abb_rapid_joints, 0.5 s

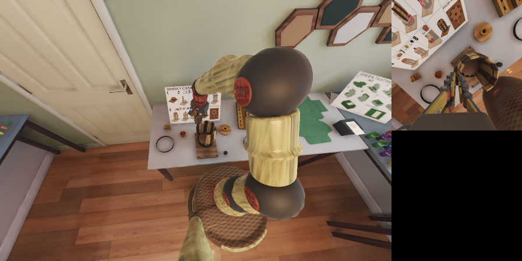R joints -3 -3 34 105 1 43 51, 492 31 243, 1 1 -100, -74 -67 -1, 6. Torso joints 271. Base. Camera 41 175 945, 48 -13 -87, -26 -97 0
MoveAbsJ [-3.3,-2.8,34.2,105.2,0.8,42.6,50.9], vmax, fine, tool0;
g_MoveTo 5.6;
Set_torso [270.8];
Set_base [0.0,0.0,0.0];

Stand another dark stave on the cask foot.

MoveAbsJ [-2.2,-2.7,35.3,106.1,0.9,40.5,49.7], vmax, fine, tool0;
g_MoveTo 0.0;
